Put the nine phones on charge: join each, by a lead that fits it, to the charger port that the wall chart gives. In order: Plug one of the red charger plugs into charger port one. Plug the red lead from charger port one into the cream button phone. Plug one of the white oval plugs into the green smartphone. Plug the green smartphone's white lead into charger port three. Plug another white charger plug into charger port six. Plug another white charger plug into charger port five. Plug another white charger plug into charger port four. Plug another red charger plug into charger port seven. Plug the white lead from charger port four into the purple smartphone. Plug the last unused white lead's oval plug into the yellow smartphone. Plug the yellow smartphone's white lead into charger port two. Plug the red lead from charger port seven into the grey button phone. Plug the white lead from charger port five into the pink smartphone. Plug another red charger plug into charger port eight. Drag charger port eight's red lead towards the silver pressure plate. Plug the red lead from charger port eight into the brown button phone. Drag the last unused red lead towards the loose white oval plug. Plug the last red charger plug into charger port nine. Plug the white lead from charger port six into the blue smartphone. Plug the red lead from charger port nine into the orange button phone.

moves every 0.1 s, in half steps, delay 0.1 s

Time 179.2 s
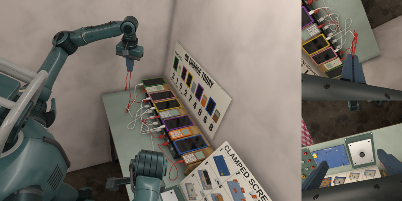C542 R510651305500600500466500594110e498609232 L488631446501600505406500534001e417605450

hold
hold
hold
L501496499501502499500
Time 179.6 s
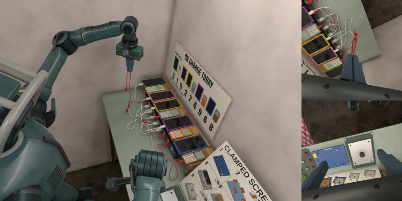C542 R510651305500600500466500594110e498609232 L488631446501600505406500534001e417605450

L503494494
L507490487503504494500
L512484483504506493500
L512482483504506493500
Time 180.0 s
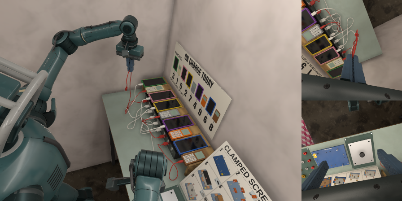C542 R510651305500600500466500594110e498609232 L489630444505600507407502536001e417604450

L513482482506508492500
L512484483506508492500
L512484483503506492500
L513482482503506492500
